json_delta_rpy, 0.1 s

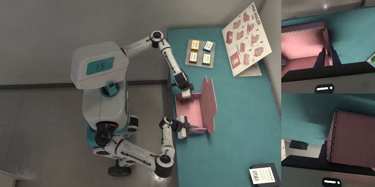R 572 -124 911, 84 -1 -53, 0 100 -1, 9. L 540 107 909, 37 1 -93, -1 100 1, 23. Base. Camera 276 -613 2329, -4 47 -88, 100 -1 -5

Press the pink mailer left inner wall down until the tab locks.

{"right": {"grip": 0.00}, "left": {"position": {"x": 7.1, "y": -0.2, "z": 0.9}, "rotation": {"roll": -0.3, "pitch": -6.4, "yaw": 0.3}}}
